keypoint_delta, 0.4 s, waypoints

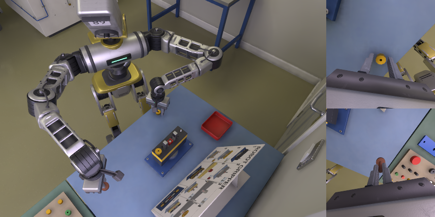R -212 772 229, 0 100 0, -1 0 -100, 11. L -23 944 654, 0 100 0, -93 0 37, 40. Base. Camera 965, 0 81 58, 100 0 0

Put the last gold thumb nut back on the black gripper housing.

R500499500500501496500501505 L500500500524500490476500509 B500500500
